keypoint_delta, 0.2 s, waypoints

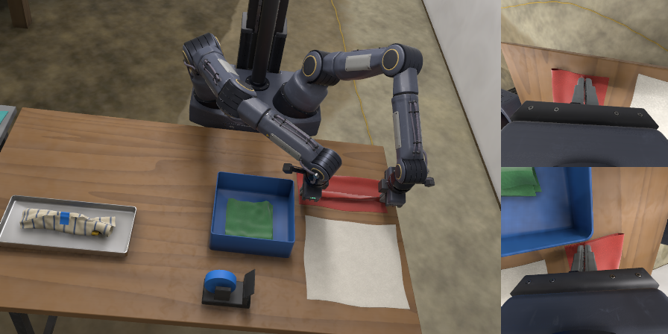R 316 1221 1062, -6 93 36, 4 -35 93, 2. L 571 1220 1063, 1 94 35, -3 35 -94, 3. Base. Camera 1248, 9 73 68, 99 -12 0

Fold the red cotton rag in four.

R500500500500501495500498503 L500500500499501496500498504 B500500500
